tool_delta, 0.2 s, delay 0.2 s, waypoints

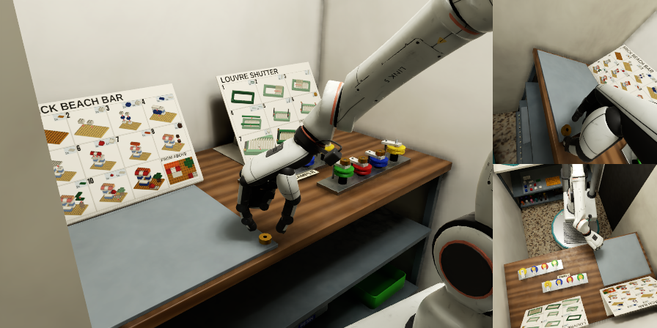R 38 452 691, 0 100 1, -99 0 15, 22, tips 22 36 176, 22 97 178, 9 62 106, -14 57 94, -30 55 85. Base. Camera 1330, 0 41 91, 100 1 0

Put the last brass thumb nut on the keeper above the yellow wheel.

R501500505499500500499t500500500i500500500m500500500r500500500l500500500 B500500500
